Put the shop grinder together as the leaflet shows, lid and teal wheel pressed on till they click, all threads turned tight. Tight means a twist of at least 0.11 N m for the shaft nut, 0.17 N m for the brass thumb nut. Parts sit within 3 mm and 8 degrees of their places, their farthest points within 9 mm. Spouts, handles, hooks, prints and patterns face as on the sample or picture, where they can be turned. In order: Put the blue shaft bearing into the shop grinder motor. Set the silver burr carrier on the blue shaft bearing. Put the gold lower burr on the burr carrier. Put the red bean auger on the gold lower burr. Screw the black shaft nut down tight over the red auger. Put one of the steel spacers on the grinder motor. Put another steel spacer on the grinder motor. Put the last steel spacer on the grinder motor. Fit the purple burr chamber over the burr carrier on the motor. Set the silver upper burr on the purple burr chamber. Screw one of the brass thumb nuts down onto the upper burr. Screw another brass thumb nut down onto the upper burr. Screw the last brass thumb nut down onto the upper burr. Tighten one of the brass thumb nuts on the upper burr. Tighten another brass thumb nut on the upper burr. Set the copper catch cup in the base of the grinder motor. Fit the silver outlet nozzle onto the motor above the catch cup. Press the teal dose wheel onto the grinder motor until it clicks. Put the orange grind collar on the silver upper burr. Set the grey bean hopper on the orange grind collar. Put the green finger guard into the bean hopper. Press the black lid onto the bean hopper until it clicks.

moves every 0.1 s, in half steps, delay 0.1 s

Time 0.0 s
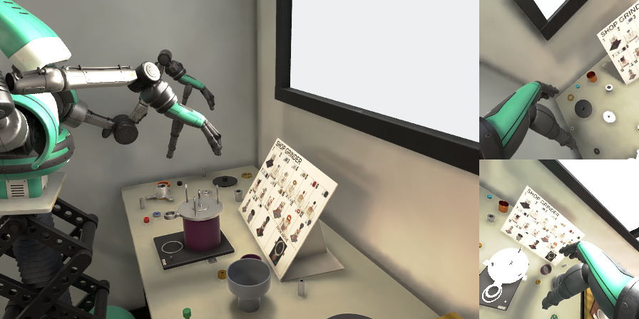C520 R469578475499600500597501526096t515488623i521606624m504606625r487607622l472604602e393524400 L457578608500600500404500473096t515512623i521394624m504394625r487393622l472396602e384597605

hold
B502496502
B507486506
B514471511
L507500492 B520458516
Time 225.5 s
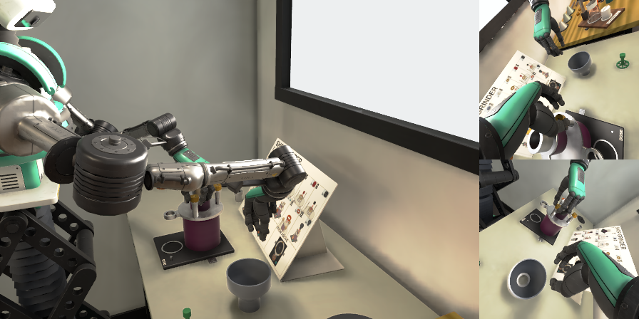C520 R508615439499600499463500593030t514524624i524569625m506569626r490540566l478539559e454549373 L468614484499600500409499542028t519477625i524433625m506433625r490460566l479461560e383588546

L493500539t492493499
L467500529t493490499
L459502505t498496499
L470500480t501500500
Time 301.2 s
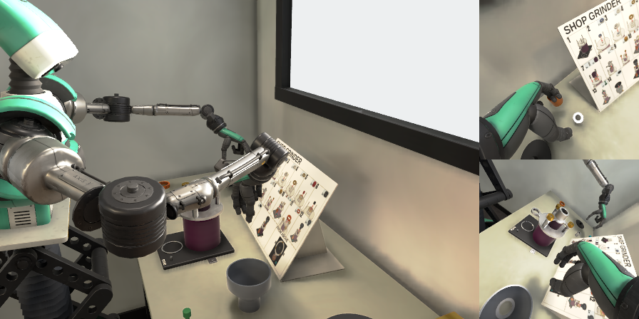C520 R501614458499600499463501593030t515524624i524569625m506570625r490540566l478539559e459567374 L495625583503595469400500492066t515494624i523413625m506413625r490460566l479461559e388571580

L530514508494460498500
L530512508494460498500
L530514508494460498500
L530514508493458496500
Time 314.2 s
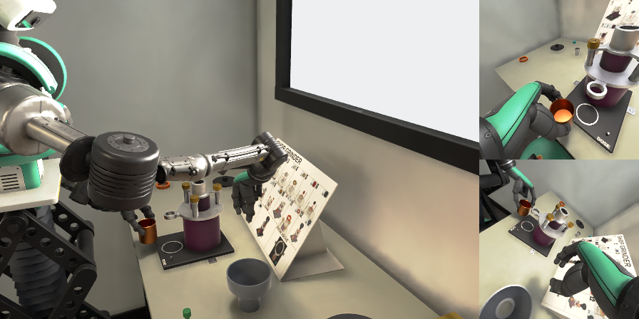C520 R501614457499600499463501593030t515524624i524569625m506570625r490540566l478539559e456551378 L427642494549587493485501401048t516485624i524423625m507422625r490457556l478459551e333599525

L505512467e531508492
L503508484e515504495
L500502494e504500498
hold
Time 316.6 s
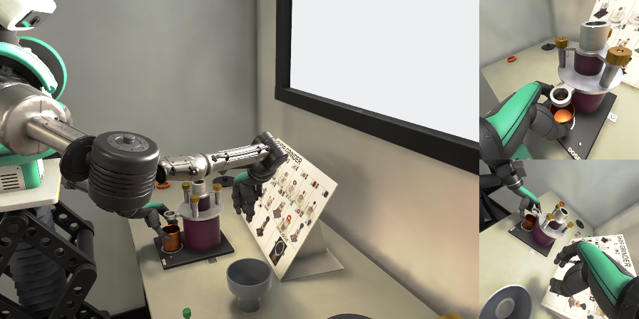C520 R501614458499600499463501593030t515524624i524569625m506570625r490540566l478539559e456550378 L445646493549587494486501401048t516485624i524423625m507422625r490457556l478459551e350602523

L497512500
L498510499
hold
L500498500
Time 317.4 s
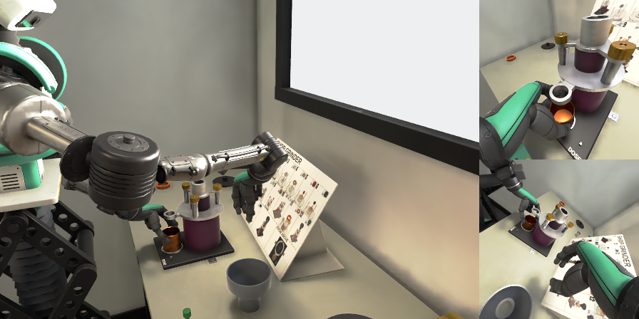C520 R501614458499600499463501593030t515524624i524569625m506570625r490540566l478539559e456550378 L445648493549587494486501401048t516485624i524423625m507423625r490457556l478459551e350602522

hold
L500500500500498500500t500486498i499507499m500506499
Lt500498500i500501500m500501500
Lt500501500i500499500m500499500
Lt500501500i500498500m500498500
L500498500t500501500i500498500m500498500
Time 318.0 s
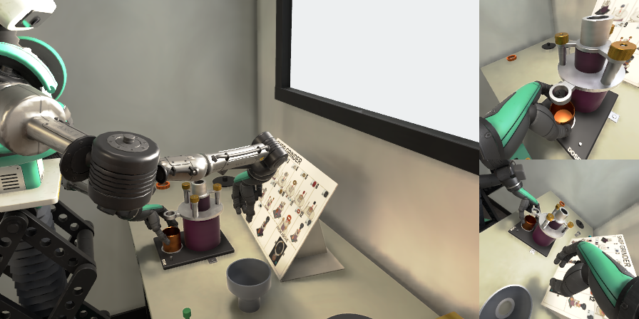C520 R501614458499600499463501593030t515524624i524569625m506570625r490540566l478539559e456550378 L445648493549587494487501401051t516487624i524421625m507421625r490457556l478459551e350603522

L497496500498500499500t500502500i500497500m500497500
L492486501t500504500i500496500m500496500
L485476503500502500500t500503500m500497500r500501501l500501501
L476468500r500501502l500501504
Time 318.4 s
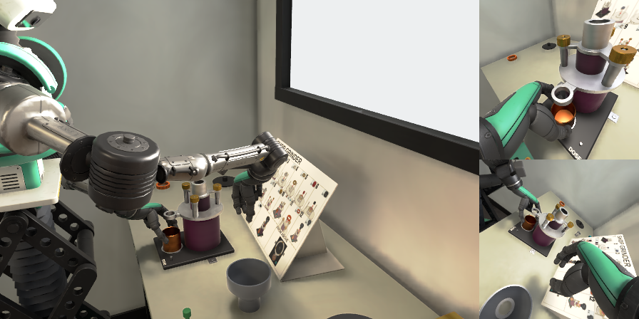C520 R501614458499600499463501593030t515524624i524569625m506570625r490540566l478539559e456550378 L444646493550586494487500401057t516490624i524418625m507418625r490457556l478459551e349602522

L469468497t499500500r500502506l500501503
L455478488r500501504l501501506
L445490482r500501506l501501504
L444496479m499499500r500501505l501501504e469496502
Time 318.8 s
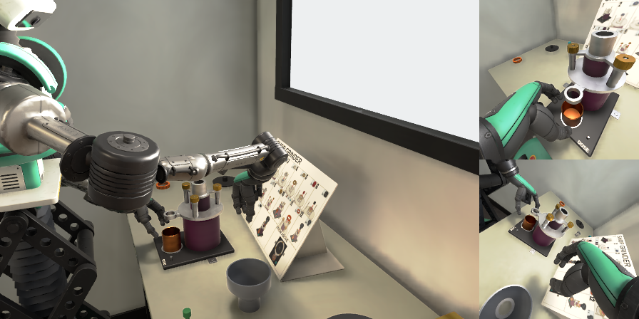C520 R501614458499600499463501593030t515524624i524569625m506570625r490540566l478539559e456550378 L436641492549587493486500401059t515491624i524417625m507417625r490459561l478460556e344602524

L453494481t500497500i499503500m499503500e476496503
L475478492t500495500i499505500m500505500e488496505
L498460506499502502500t500495500i500505500m500505500r500500501l500500501
L522442527500508506500t500495500i500504500m500504500
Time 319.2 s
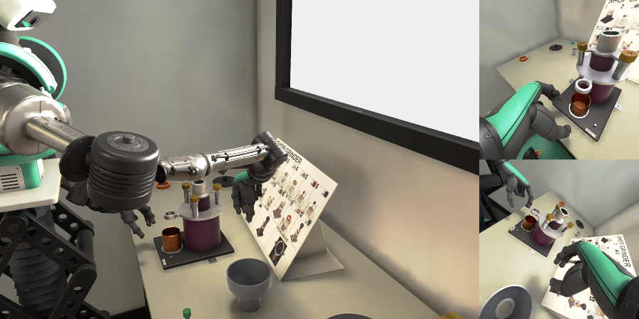C520 R501613458499600499463501593030t515524624i524569625m506570625r490540566l478539559e456550378 L429638489550586493486501401052t515488624i523420625m506420625r490460565l479461559e339601524

L536432544502516507500t500498500i500501500m500501500
L547424559502520510500t500491499i500504500m500504499r500500499l500500499
L552422568504524511500t500499500i500501500m500501500r500500501l501500500e541494548
L557424572504524511500t500492499i500505500m500505500r500500499l501500499e549492550
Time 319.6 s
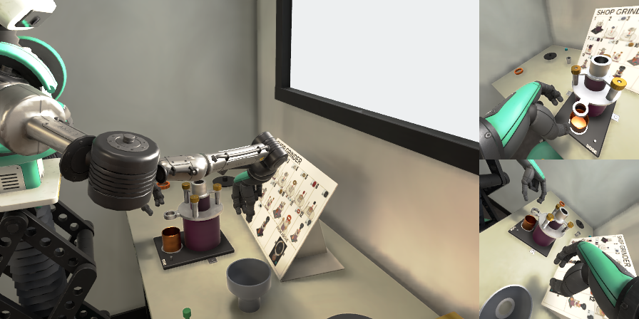C520 R501614458499600499463501593030t515524624i524569625m506570625r490540566l478539559e456550378 L436624498543589489475500403043t515481624i524424625m506424625r490460565l478461559e343600530

L558432574504526511500t500503500i500499500m500499500r500500501l500500501e551488551
L564448579505528512500m500499500e549484550
L569464586507530514500e545478555
L569488588508530512500e540474555
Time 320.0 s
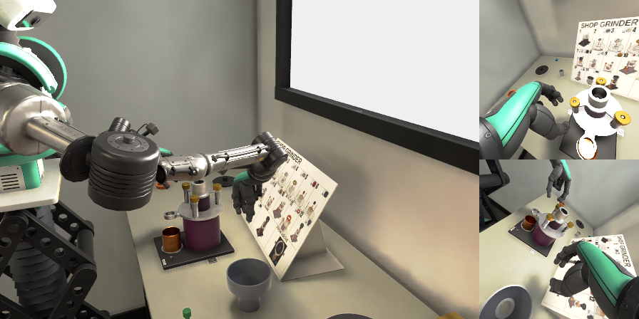C520 R501614458499600499463501593030t515524624i524569625m506570625r490540566l478539559e456550378 L448612513533593484457500410043t515482624i524424625m506424625r490460566l478461560e352598540

L569508588508530512500e531472553
L568530587508530512500e525472548
L567542584509528511500e524472542
L564550582511528509500
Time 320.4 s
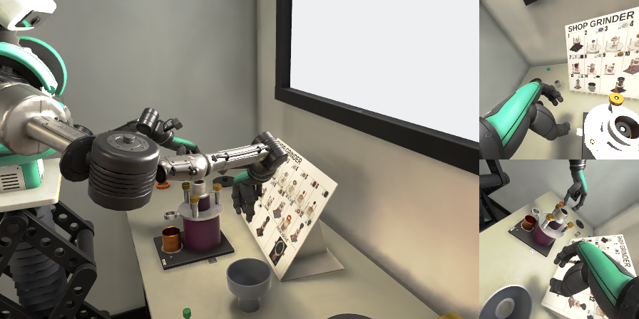C520 R501613458499600499463501593030t515524624i524569625m506570625r490540566l478539559e456550378 L462614531520597484439499421045t515483624i524423625m506424625r490460566l478461560e360593551

L564552582511528509500
L564552582511528509500
L564552582511528509500
L564552582512528508500
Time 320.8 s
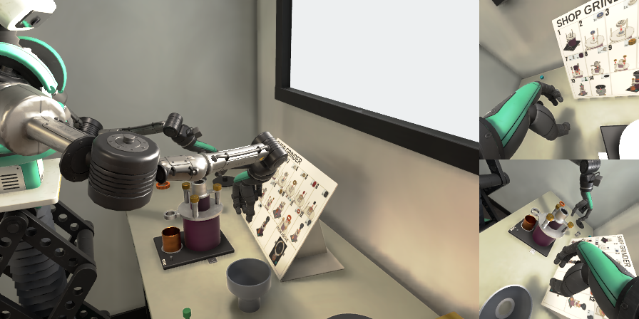C520 R501614458499600499463501593030t515524624i524569625m506570625r490540566l478539559e456550378 L475624548510599488424500435045t515483624i524423625m506424625r490460566l478461560e367588557

L566552580513528506500
L563552577513528506500
L559550572512526505500
L549548563512522505500
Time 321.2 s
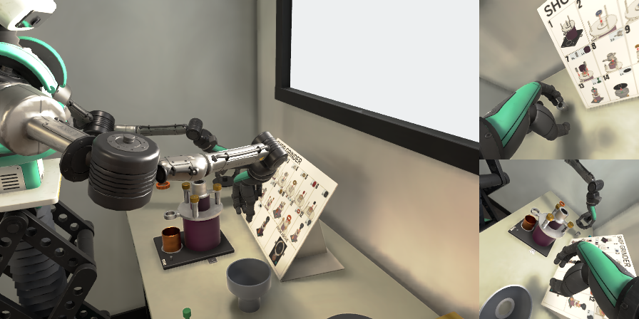C520 R501614458499600499463501593030t515524624i524569625m506570625r490540566l478539559e456550378 L488634565503600494413499451045t515483624i524423625m506424625r490460566l478461560e378582558

L538542548510518503500
L524534531507512501500
L513526519504508501500
L506518508
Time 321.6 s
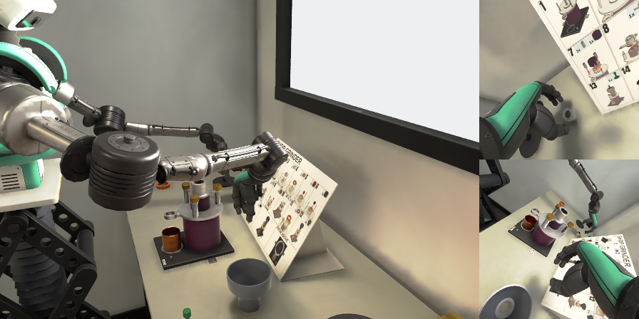C520 R501614458499600499463501593030t515524624i524569625m506570625r490540566l478539559e456550378 L495641574500600499408500461045t515483624i524423625m506424625r490460566l478461560e388578556

L503508503
hold
hold
hold
L500512500
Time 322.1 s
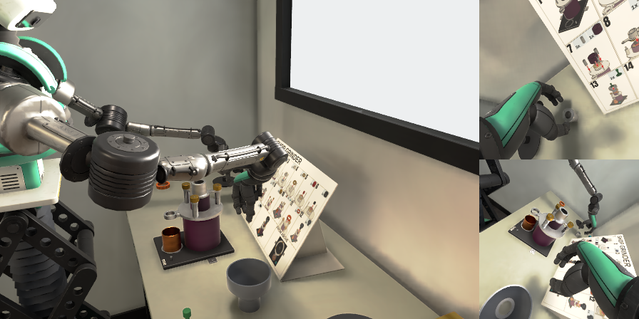C520 R501614458499600499463501593030t515524624i524569625m506570625r490540566l478539559e456550378 L495643575500600499407500462045t515483624i524423625m506424625r490460566l478461560e390577555

L499524502
L500536500
L500538500501500498500
L498534499
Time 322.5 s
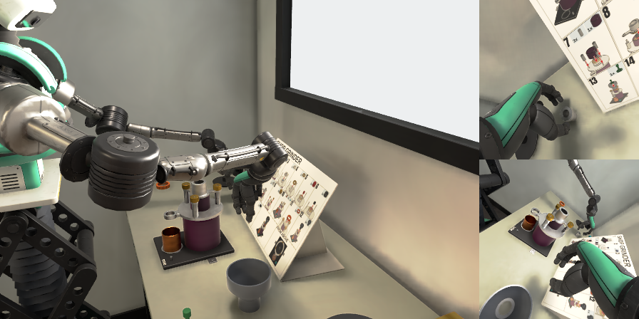C520 R501614458499600499463501593030t515524624i524569625m506570625r490540566l478539559e456550378 L495647575500600500407500462045t515483624i524423625m506424625r490460566l478461560e392578553

L497524500
L500512500
hold
hold
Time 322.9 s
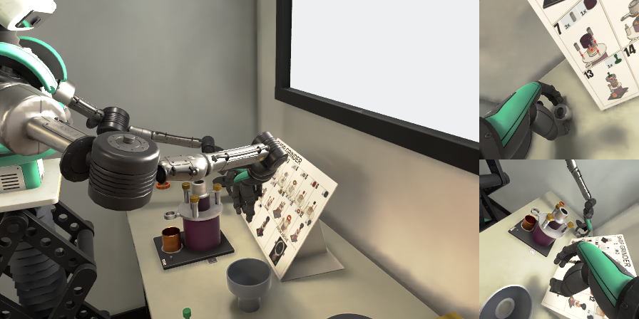C520 R501614458499600499463501593030t515524624i524569625m506570625r490540566l478539559e456550378 L495652575500600500407500462045t515483624i524423625m506424625r490460566l478461560e393578551

Lt500497500i500503500m500502500
Lt500495500i500505500m500504500
Lm500504500
Lt500496500i500505500m500504500
Lt500497500i500505500m500504500
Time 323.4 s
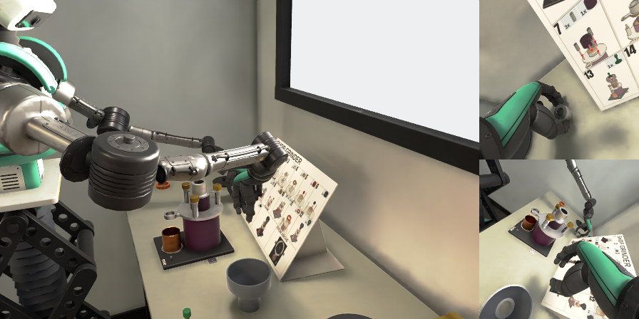C520 R501614458499600499463501593030t515524624i524569625m506570625r490540566l478539559e456550378 L495652575500600500407500462037t515479624i524427625m506427625r490460566l478461560e393578551

Lt500497500m500504500
Lt500497500i500505500m500504500
Lt500497500i500505500m500504500
Lt500501500i500501500m500499500
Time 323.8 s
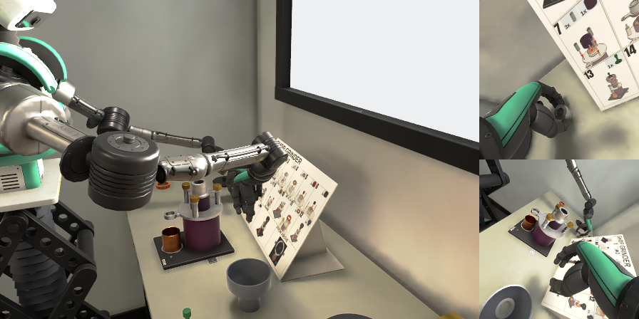C520 R501614458499600499463501593030t515524624i524569625m506570625r490540566l478539559e456550378 L495652575500600500407500462030t515477624i524432625m506431625r490460566l478461560e393578551

Lt500493499i499502499m500502499r500500499l501500499
Lt501485496i499505498m500505498r500500497l501500497
Lt502479494i499509497m500509497
Lt502482495r500500497l501500497
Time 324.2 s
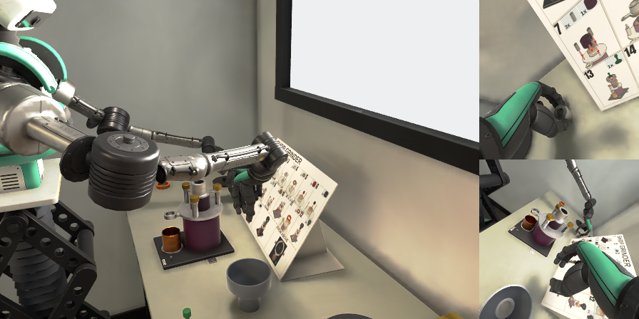C520 R501614458499600499463501593030t515524624i524569625m506570625r490540566l478539559e456550378 L495652575500600500407500462028t515475624i523433625m506432625r490460565l479461559e393578551

Li499510498m499510497r500500497l501500497
Lt501483496r500500497
Lr500500497l500500498
Lt501482495m500509497r500500497l500500498
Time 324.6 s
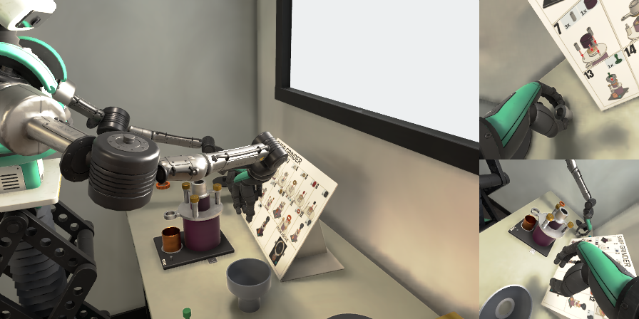C520 R501614458499600499463501593030t515524624i524569625m506570625r490540566l478539559e456550378 L495652575500600500407500462026t515474624i524434625m506433625r490460561l479461555e393578551

L498496499
L497480495500502500500t502481495r500499497l500499498
L492462488500506500500
L481446470500516500500e456502536
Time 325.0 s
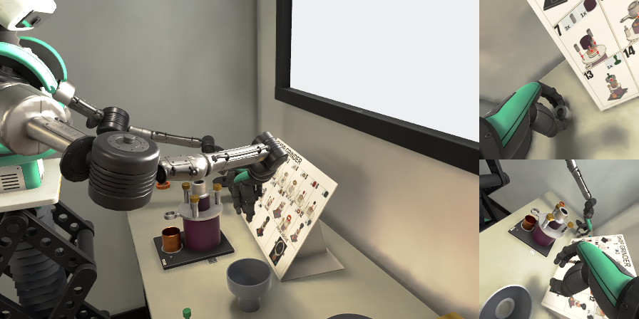C520 R501614458499600499463501593030t515524624i524569625m506570625r490540566l478539559e456550378 L495651575500600500407500463026t515475624i524434625m506433625r491460558l479461553e392578552

L468438449500524500500
L458434429499534502500i498509497r499499499l500499499
L451432419499538502500
L448432416499540502500
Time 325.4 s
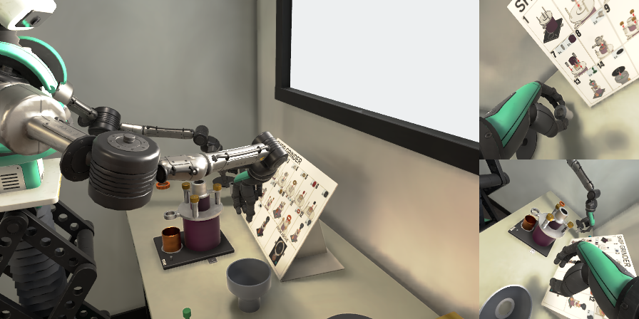C520 R501614458499600499463501593030t515524624i524569625m506570625r490540566l478539559e456550378 L490639566501600501403501477026t515475624i524434625m506433625r490459557l479460552e382579559

L448432413499540502500r500498499l500499499
L450432414499542502500
L450432414499542502500
L448432416499542502500
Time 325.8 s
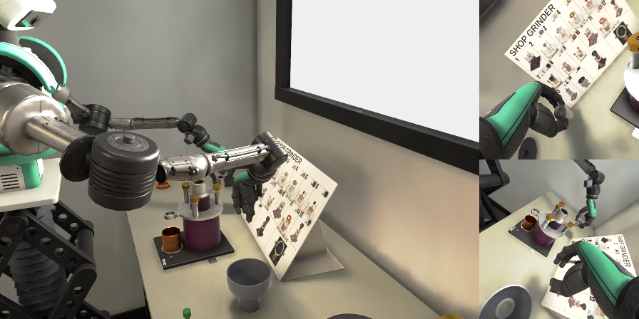C520 R501614458499600499463501593030t515524624i524569625m506570625r490540566l478539559e456550378 L480625549501600501400501505026t515475624i523434625m506433625r490457556l478458551e372578566

L450432414499540502500
L450432414499540502500
L450430414499540502500
L451430416499542502500
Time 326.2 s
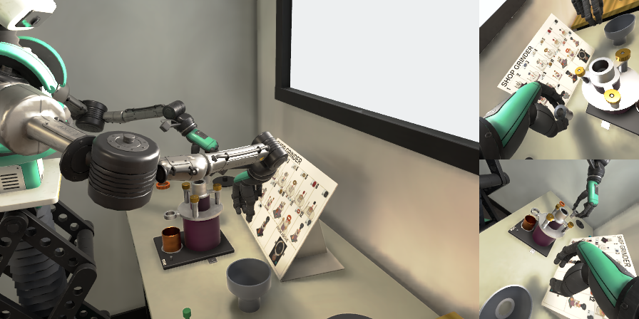C520 R501614458499600499463501593030t515524624i524569625m506570625r490540566l478539559e456550378 L469612531501600501406500533026t515475624i523434625m506433625r490457556l478458551e369575570

L451434416499542502500
L453444420499540502500
L455460424499536502500
L461488429499532502500
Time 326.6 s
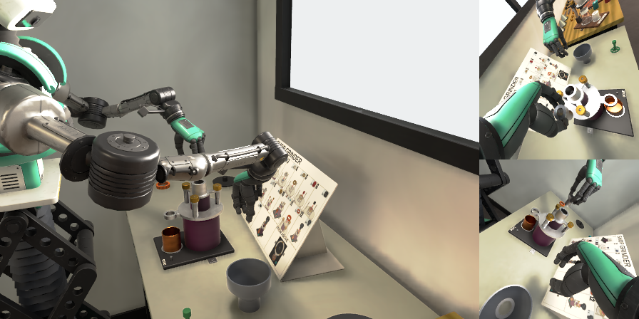C520 R501614458499600499463501593030t515524624i524569625m506570625r490540566l478539559e456550378 L459599514500600501419500558026t515475624i523434625m506433625r490457556l478458551e371572571

L462518433500530500500
L464552437500530500500
L467574443497528500500
L474578457497522500500
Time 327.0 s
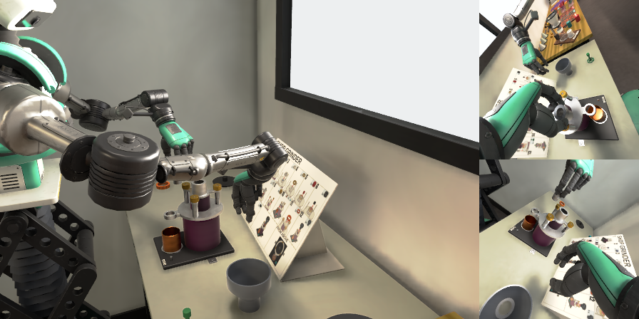C520 R501614458499600499463501593030t515524624i524569625m506570625r490540566l478539559e456550378 L451602501501600501433499575026t515475624i523434625m506433625r490457556l478458551e372575568

L481568467500514500500
L487550481500508500500
L494534489500506500500
L498518496
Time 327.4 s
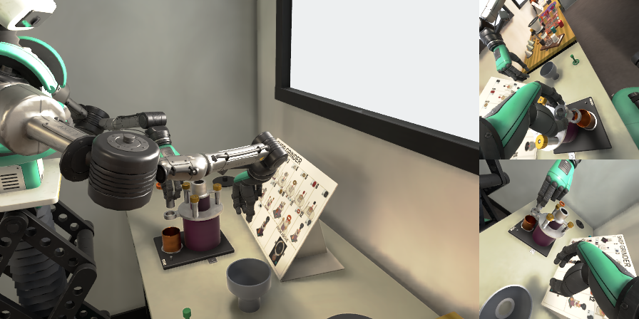C520 R501614458499600499463501593030t515524624i524569625m506570625r490540566l478539559e456550378 L447616493500600501443500582026t515475624i523434625m506433625r490457556l478458551e370579565

hold
L498500499
hold
hold
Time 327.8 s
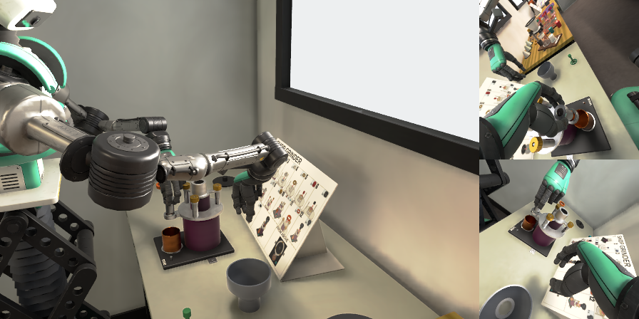C520 R501614458499600499463501593030t515524624i524569625m506570625r490540566l478539559e456550378 L447618493500600501444500583026t515475624i523434625m506433625r490457556l478458551e369580564

hold
L499502502
L499506502
L499508502
L500510500
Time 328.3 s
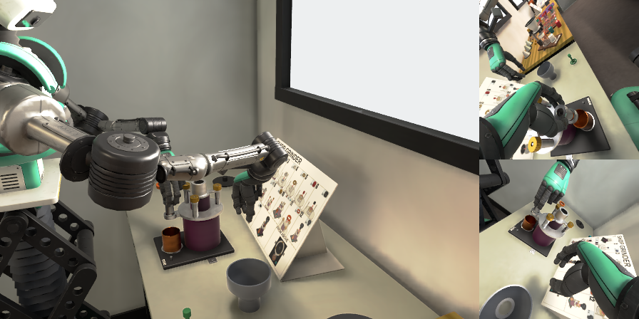C520 R501614458499600499463501593030t515524624i524569625m506570625r490540566l478539559e456550378 L447619493500600500444500583026t515475624i523434625m506433625r490457556l478458551e369580564

L500512500
L498512499
L497512500
L499514502
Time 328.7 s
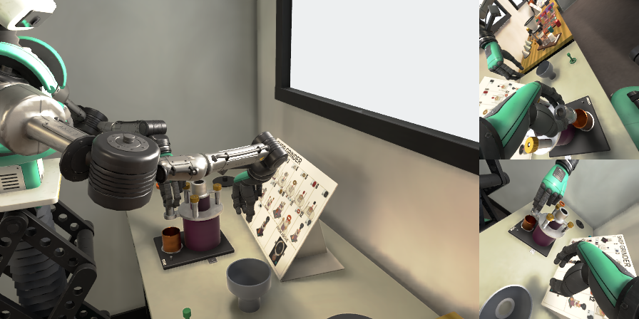C520 R501614458499600499463501593030t515524624i524569625m506570625r490540566l478539559e456550378 L447621493500600500444500583026t515475624i523434625m506433625r490457556l478458551e369581564

L499516502
L500496500
hold
hold
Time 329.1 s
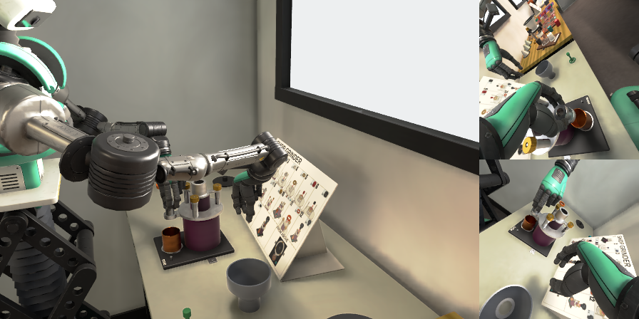C520 R501614457499600499463501593030t515524624i524569625m506570625r490540566l478539559e456550378 L446622493500600501444500583026t516475624i523434625m506433625r490457556l478458551e368581564

hold
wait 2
L500498500
L500502500
L500506500t500481495
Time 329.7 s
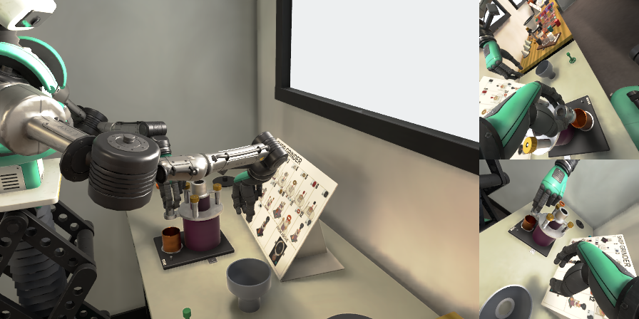C520 R501614458499600499463501593030t515524624i524569625m506570625r490540566l478539559e456550378 L447622493500600501444500583026t516475624i523434625m506433625r490457556l478458551e368581564

L499512502
L499514502
L497518500
L500520500
